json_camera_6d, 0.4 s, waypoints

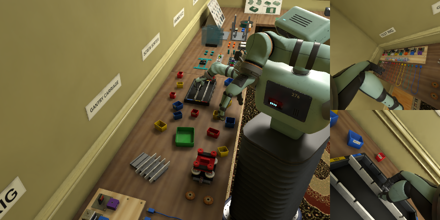R 233 -141 1774, -2 80 60, -96 -18 21, 0, tips 13 35 105, 20 46 106, 6 45 106. L 202 -3 784, 5 81 59, 75 -42 51, 81, tips 13 10 103, 18 -89 104, 3 -90 105. Base. Camera 985, -4 -80 -59
{"right": {"position": [0.233, -0.141, 1.774], "rotation": [-0.277, 0.569, -0.774, -0.961, -0.182, 0.210], "gripper": 0.000, "thumb": [0.013, 0.035, 0.105], "index": [0.020, 0.046, 0.106], "middle": [0.006, 0.045, 0.106]}, "left": {"position": [0.202, -0.003, 0.784], "rotation": [-0.654, -0.420, 0.629, 0.755, -0.418, 0.505], "gripper": 0.081, "thumb": [0.013, 0.010, 0.103], "index": [0.018, -0.089, 0.104], "middle": [0.003, -0.090, 0.105]}, "base": [0.000, 0.000, 0.000]}

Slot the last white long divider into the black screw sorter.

{"right": {"position": [0.233, -0.139, 1.775], "rotation": [-0.278, 0.575, -0.770, -0.960, -0.184, 0.209], "gripper": 0.000, "thumb": [0.013, 0.046, 0.101], "index": [0.019, 0.041, 0.104], "middle": [0.005, 0.039, 0.103]}, "left": {"position": [0.202, -0.003, 0.784], "rotation": [-0.654, -0.420, 0.629, 0.755, -0.418, 0.505], "gripper": 0.081, "thumb": [0.013, 0.010, 0.103], "index": [0.018, -0.089, 0.104], "middle": [0.003, -0.090, 0.105]}, "base": [0.000, 0.000, 0.000]}
